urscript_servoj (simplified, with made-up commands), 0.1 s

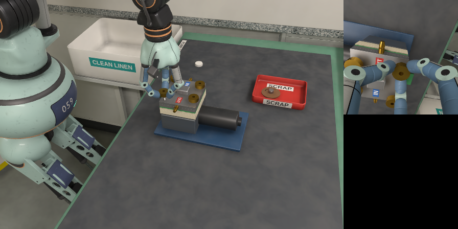R joints 11 15 114 3 42 -169, 409 -82 145, 0 0 -100, -91 41 0, 19, tips 0 -17 146, 15 9 146, -15 9 146. Torso joints 258. Base. Camera 595 -674 603, -21 73 -66, 97 23 -6
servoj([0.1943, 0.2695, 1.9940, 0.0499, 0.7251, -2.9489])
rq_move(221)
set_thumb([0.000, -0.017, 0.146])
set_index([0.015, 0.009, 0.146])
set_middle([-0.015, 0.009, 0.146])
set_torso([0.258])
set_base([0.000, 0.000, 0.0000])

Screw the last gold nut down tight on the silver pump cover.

servoj([0.1938, 0.2751, 1.9961, 0.0499, 0.7174, -2.9484])
rq_move(248)
set_thumb([0.000, -0.001, 0.138])
set_index([-0.003, -0.002, 0.135])
set_middle([0.003, -0.002, 0.135])
